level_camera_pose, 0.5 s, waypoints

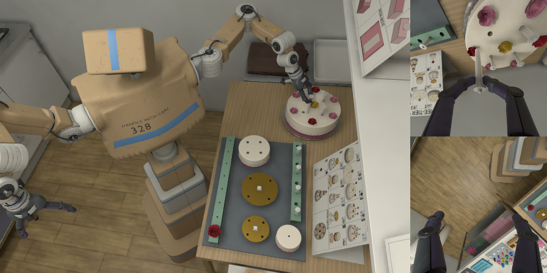R -556 835 329, 0 100 0, 88 0 48, 126, tips 0 -74 146, 0 74 147. L 358 1083 955, 48 85 -20, 39 0 92, 8, tips 0 14 146, 0 -11 146. Base. Camera 1322, -9 81 58, 99 11 0
R361709332500600500588500548126t500500500i500500500 L589771489548585480539500592008t500500500i500500500 B500500500

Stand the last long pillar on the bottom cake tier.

L588776500549585482534500594000t500490496i500516493
